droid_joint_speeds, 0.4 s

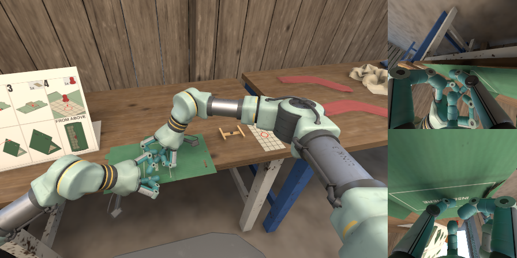R joints 83 22 -91 81 -96 72 68, 551 11 16, -4 50 -87, -81 49 32, 10, tips 0 0 147, 17 9 108, -17 10 108. L joints 49 38 -59 121 -140 71 136, 474 19 20, 31 -67 -67, 21 74 -64, 10, tips 0 0 147, 17 -9 109, -17 -9 108. Torso joints 248. Base. Camera 108 -19 513, 75 -17 -64, -22 -97 0

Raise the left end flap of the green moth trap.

[0.00, 0.00, 0.00, 0.00, 0.00, 0.00, 0.00, 0.90, 0.000, 0.000, 0.000, 0.000, 0.000, 0.000, 0.000, 0.000, 0.000, 0.00, 0.01, 0.00, 0.06, -0.03, 0.03, 0.04, 0.93, 0.000, 0.000, 0.000, 0.000, 0.000, 0.000, 0.000, 0.000, 0.000, 0.000, 0.000, 0.000, 0.000]
